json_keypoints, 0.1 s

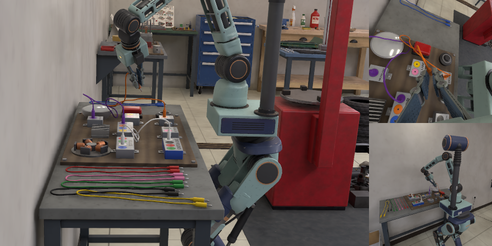R 384 44 182, -17 -57 -81, -83 -36 43, 10. Base. Camera 440 2002 548, -12 -96 -25, -99 11 5
{"arm": {"points": [404.4, 112.2, 278.9, 396.9, 49.7, 175.6, 371.7, 38.7, 188.6]}, "base": [0.0, 0.0, 0.000]}

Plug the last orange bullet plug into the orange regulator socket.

{"arm": {"points": [414.6, 145.2, 277.7, 405.6, 77.5, 178.5, 387.5, 72.7, 185.5]}, "base": [-0.1, -0.1, 0.000]}
